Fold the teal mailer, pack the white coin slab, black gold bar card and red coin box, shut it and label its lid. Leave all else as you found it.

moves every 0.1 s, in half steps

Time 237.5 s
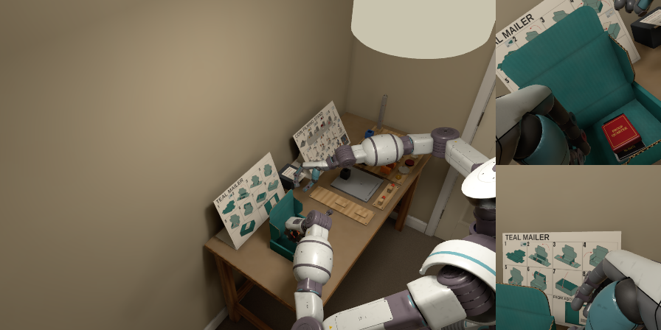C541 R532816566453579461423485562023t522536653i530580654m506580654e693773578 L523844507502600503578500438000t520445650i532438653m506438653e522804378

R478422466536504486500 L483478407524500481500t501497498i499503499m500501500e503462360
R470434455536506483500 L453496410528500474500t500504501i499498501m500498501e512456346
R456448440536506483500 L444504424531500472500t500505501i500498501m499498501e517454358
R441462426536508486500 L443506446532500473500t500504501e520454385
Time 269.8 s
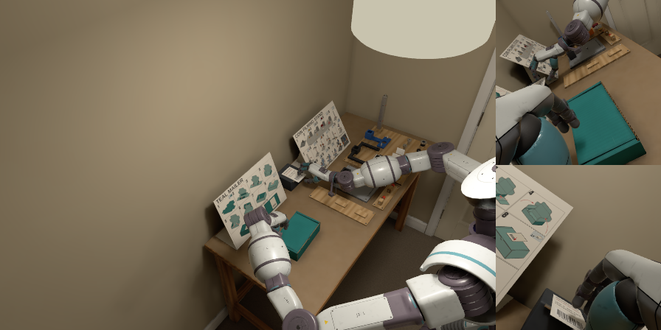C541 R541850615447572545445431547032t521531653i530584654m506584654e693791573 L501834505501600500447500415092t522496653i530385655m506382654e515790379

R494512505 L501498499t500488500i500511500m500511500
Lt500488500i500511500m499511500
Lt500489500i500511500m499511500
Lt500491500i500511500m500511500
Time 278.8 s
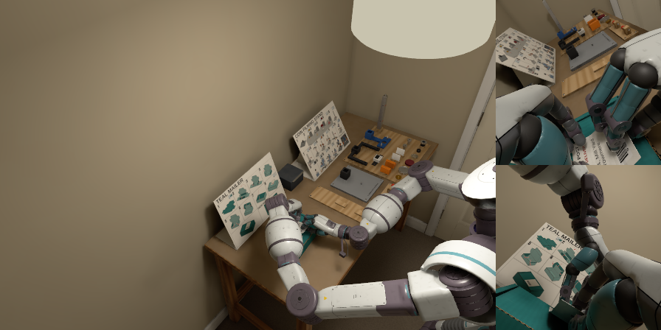C541 R534848527439567542444426537000t521550653i530568654m506567654e673807562 L521850536500600500449500414025t522464653i530420655m506419655e520798406

L501526501
L503516500
L501508499
L500508500
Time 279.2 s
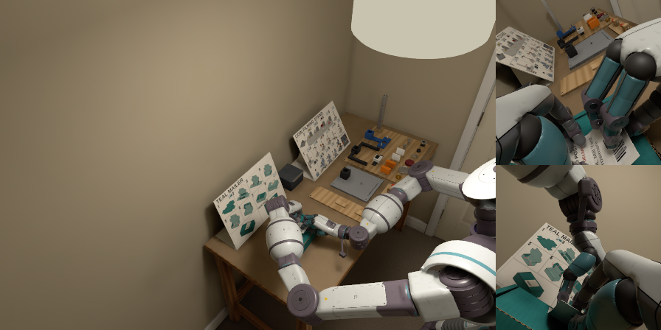C541 R534848526439567542444426537000t521550653i530568654m506567654e673807562 L521852536500600500449500414025t521465653i529420655m506419655e521800406

L500508500t500499500
hold
Rt500502500m500499500 Li501499500
Rt501500500i500500501m500499500
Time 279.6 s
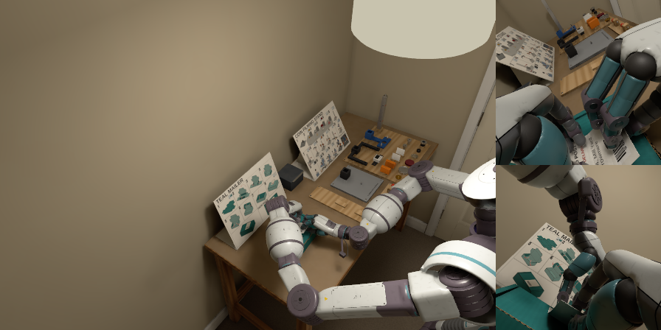C541 R534848526439567542444426537000t521550653i530568654m506567654e673807562 L521852536500600500449500414025t521465654i530420655m506420655e521800406

Rt500499500i500501500m500501500 Li501499499
hold
Rt500499500i500502500m500502500 Li499500500
Rt500498500i500502500m500502500 Lt500498499
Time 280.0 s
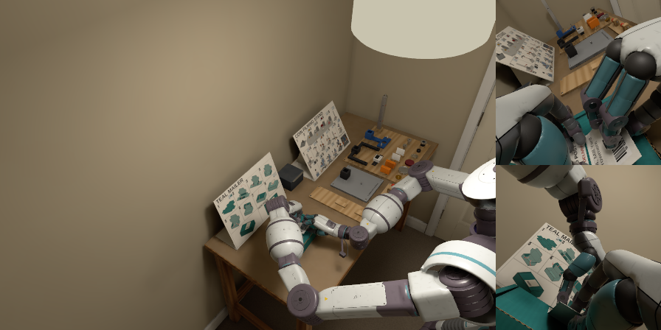C541 R534848526439567542444426537000t522549653i530570655m506568654e673807562 L521852536500600500449500414025t521465654i530419654m506420655e521800406

Rt499494500i500505500m500505500
Rt499489500i500508500m500508500
Rt499488499i500506500
Rt499490499
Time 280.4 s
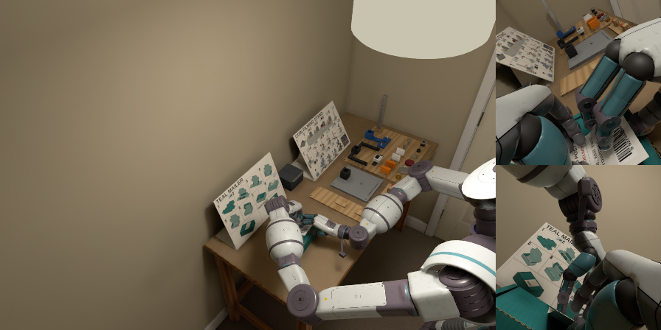C541 R534848527439567542444426537016t522540653i530576655m506575654e673807562 L521852537500600500449500414023t522464653i530420655m506420654e521800406

Rt499493499 Lm500499500
hold
Rt500499500m500501500 Lt499501501
Li501500500
Rt500502501
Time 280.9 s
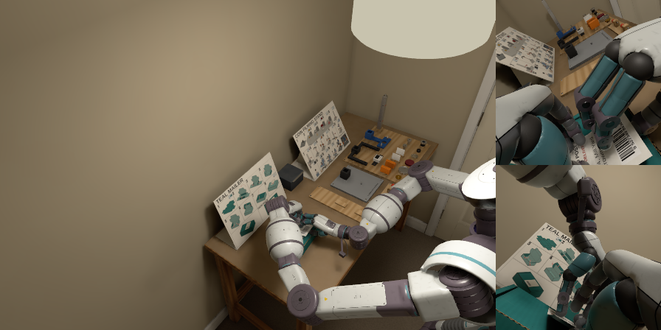C541 R534848527439567542444426537023t521534652i530577655m506577654e673807562 L521852537500600500449500414023t522463653i530420655m506420654e521800406

Rt500502501
Rt500503501 Lt499502500
Rt500503500 Li499500500
R499500501499500499500t500503500 Lt499503500
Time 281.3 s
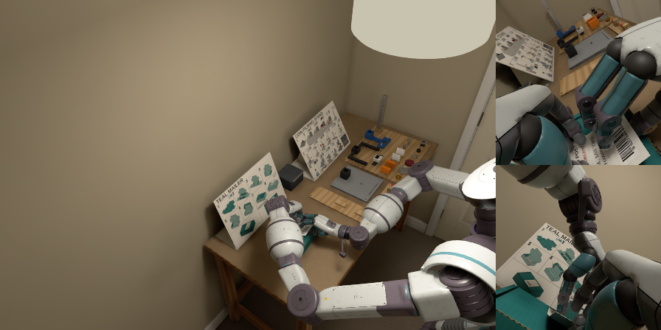C541 R534848526439567542444426537021t521536653i530577655m506577654e673807562 L521852537500600500449500414023t522463653i530420655m506419654e521800406

R500496500496500496500t501503500 Lt499503501
R504492496495500491500 Lt499503501
R512492492491500487500
R519494485488500484500e504480513
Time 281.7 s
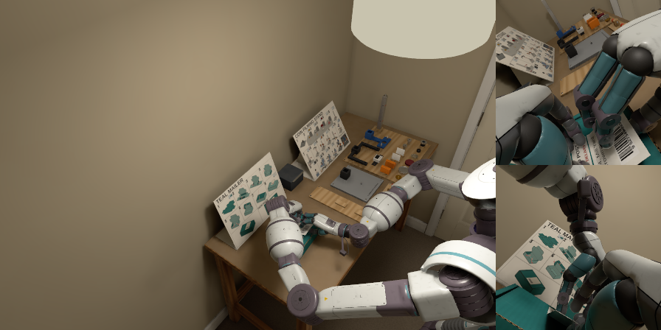C541 R535847526442572539441430540017t522540654i530577655m506577654e674806563 L521852537500600500449500414024t523464653i529420654m506419654e521800406

R528492480488498484500e505478514 Lt498503500
R535488476491498484500e509480513 Lt497503500
R545482470492500485500e514488509 Lt496503500
R550460466492500488500t499499499e514482512 L499500499
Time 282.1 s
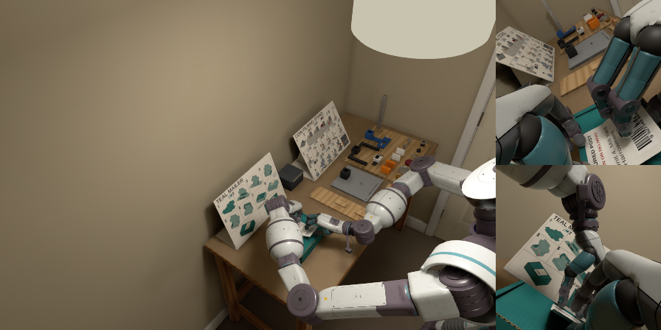C541 R542845521450579534434439544017t522540654i530577655m506577654e675802565 L521852537500600499449500414025t522465653i529420654m506419654e521800406

R554432464493500490500t499499499e510472518 L504486496
R541428474496500493500e503470516 L513478488
R521454484t499499500e500480508 L531478477t500499500
R506490495e499494501 L535502473t501498500
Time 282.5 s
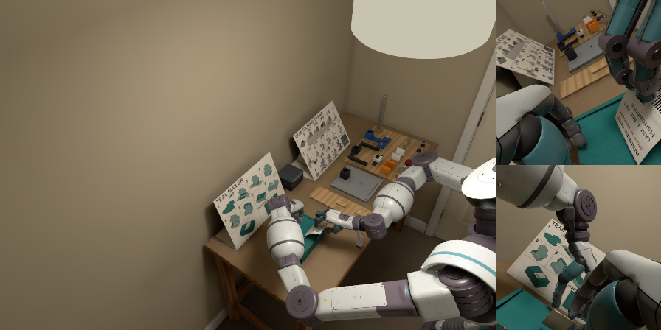C541 R550834516453583531431444546018t521539653i530577655m506577654e677797568 L524848534500600500449500414026t520466653i529420654m506419654e520799403

L525524480
L510530493t501499500
L503520500
L501498499
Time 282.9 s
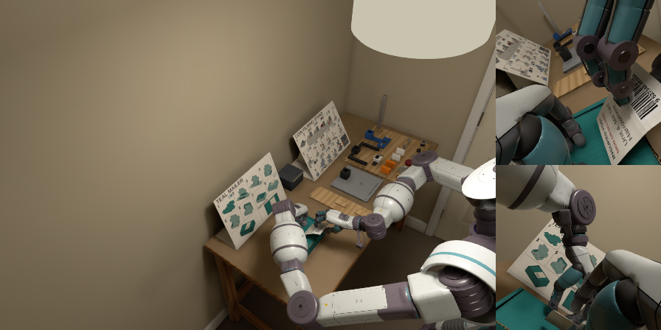C541 R550834516454583532431444546018t521539653i530577655m506577654e677797568 L527852532500600500449500414025t521465653i529420654m506419654e521801401

Rt500500501 L504484496t500499500
R500500500 L516476488
L534478475
L543502470
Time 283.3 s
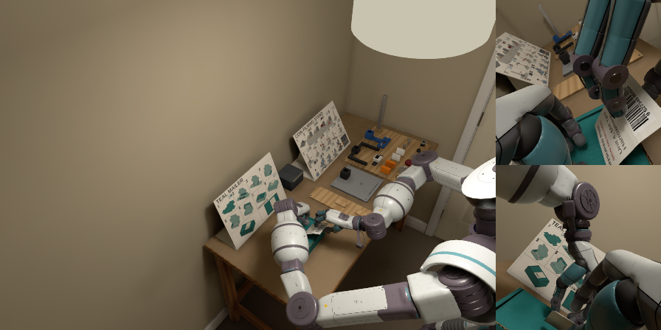C541 R550834516454583531431444546018t521538654i530577655m506577654e677797568 L531848529500600500449500414024t521464653i529420654m506419654e520800398

L529524479
L512530492
L503520497
Rt500500499 L500494500
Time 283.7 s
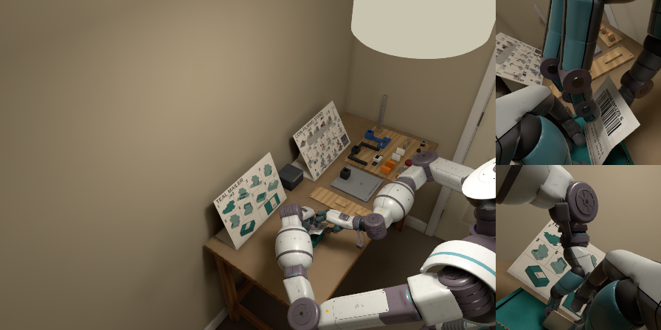C541 R550834516454583531431444546018t521538654i530577655m506577654e677797568 L535852527500600500449500414024t521464653i529420654m506419654e521802395

L500474500e492484500
L500464500
hold
Rt501500500
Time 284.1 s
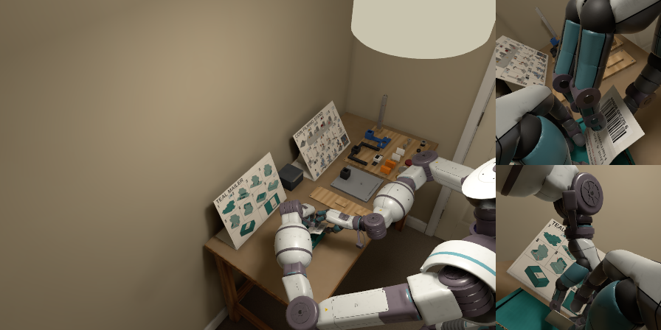C541 R550834516454583532431444546018t521539653i530577655m506577654e677797568 L535847527500600500449500414024t521464653i529420654m506419654e519800395

hold
hold
hold
R503502497504504507500t500499500i500498500m500499500
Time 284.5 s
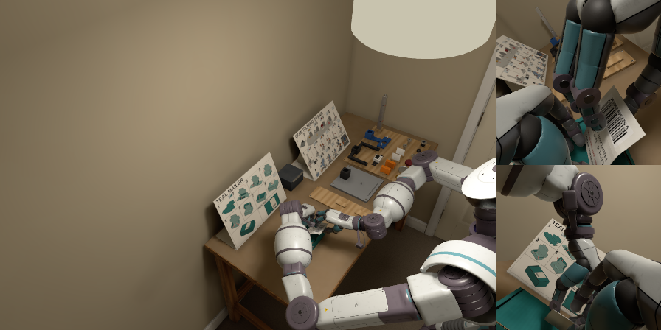C541 R550834516454583531431444546018t522538653i530577655m506577654e677797568 L535847527500600500449500414024t521464653i529420654m506419654e519800395

R506504495511508515500i500495500m500496500
R507508493513508518500 L500500500
R505508493515508519500i500495500m500496500e494530484
R506508495515508519500i500495500m500496500e492528483
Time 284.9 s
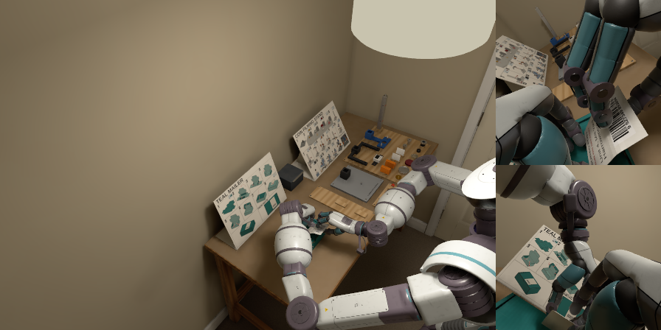C541 R551834515447575540440433544015t522538653i530572655m506574654e677803565 L535847527500600500449500414024t521464653i529420654m506419654e519800395

R505508493513508518500i500495500m500496500e491528481
R503504497509506513500i500494500m500496500e494518487
Ri500495500m500496500
Rm500496500
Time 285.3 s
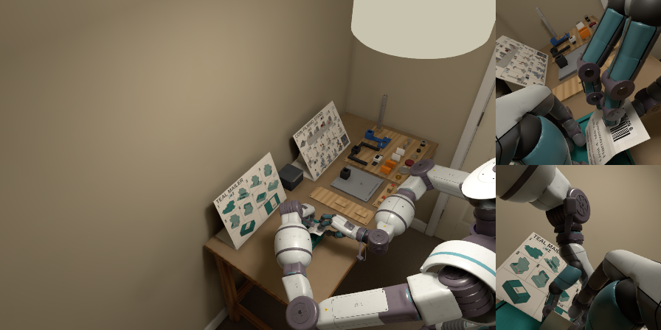C541 R551835515442567547448425542009t522538653i530566655m506569654e675807563 L535847526500600500449500414024t521464653i529420654m506419654e519800395

R500502500m500498500
Rt500504500i500498499m500501500
Rt500507498i499496498m500500499
hold
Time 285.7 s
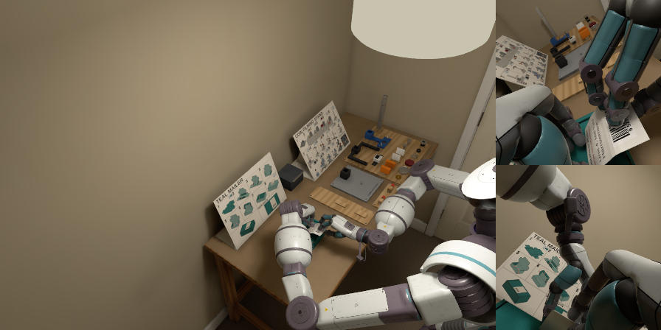C541 R551835515442567547448426542004t522540653i530562654m506567654e675807562 L535847527500600500449500414024t521464653i529420654m506419654e519800395

Rt500506499i500496499m500498500
hold
hold
Rt500503499i500497499m500498499
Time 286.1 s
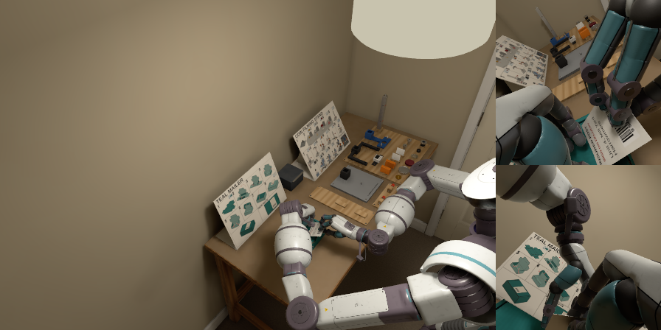C541 R551835515442567547448426542000t522544652i530561654m506566654e675807562 L535847527500600500449500414024t521464653i529420654m506419654e519800395

Rt500504499i499496499 L484494503500502500500
L456484511500508500500
R500496500t500503500i500497499m500499500 L432476508500510500500
R499492501t501502500 L422476495
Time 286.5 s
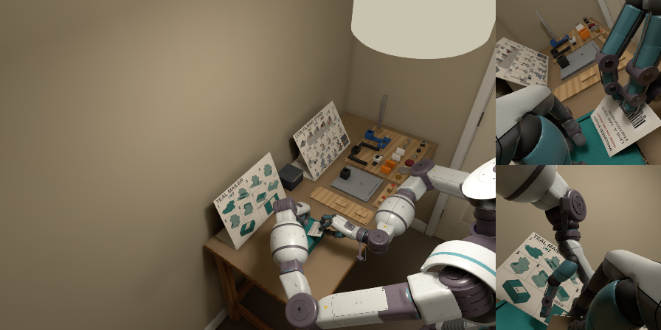C541 R552835515442567547448425542000t521544652i529560654m505565653e675807562 L529845528500600500446500416024t521464653i529420654m506419654e519798397

R490488509496502504500i500498499 L423480481500502500500
R475488523487504512500t501503499 L422478473
R463492536479504519500t500502499e507504499 L439482477
R458502543476504521500e507506499 L468492486
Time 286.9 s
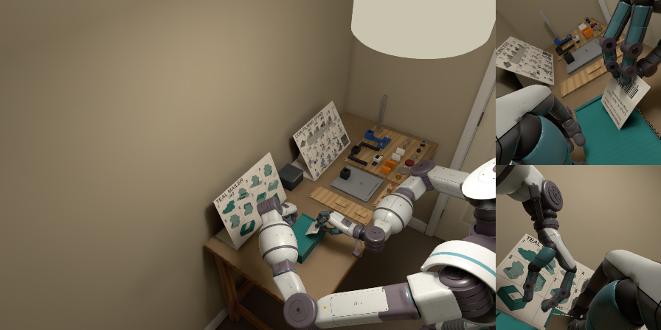C541 R548833517440566544453426547000t522544652i530560654m505565654e676807562 L514841524500600500444500417024t521464653i529420654m506419654e517795396

R457510545476504521500t500503499e506510495
R458520543478504520500e505518490
R466514534482504516500t501504499i500497499e503514492
R484510515490502509500t501505499i500496499 L500500500
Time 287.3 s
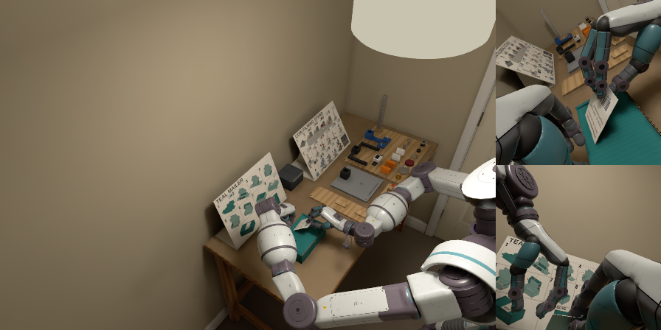C541 R539835526431564535465429561000t522544652i530560654m505565654e677810561 L512840523500600500444500417024t521464653i529420654m506419654e517794395

Rt501506499
hold
Ri500496498m501499500
Rt501504499i500497499
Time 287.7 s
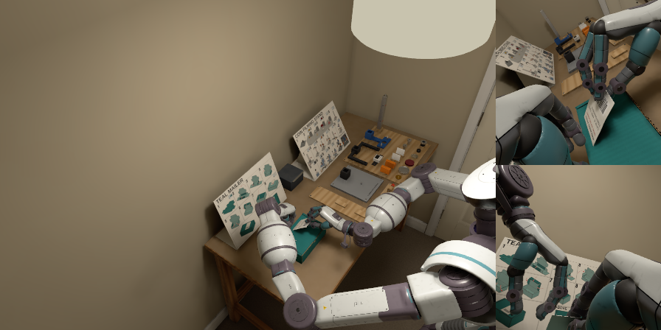C541 R538835527430563534466429562000t522544653i530560654m506565654e677810561 L512840523500600500444500417024t521464653i529420654m506419654e517794395

R494504500m500499500
R493508498
R496514493
R503522489
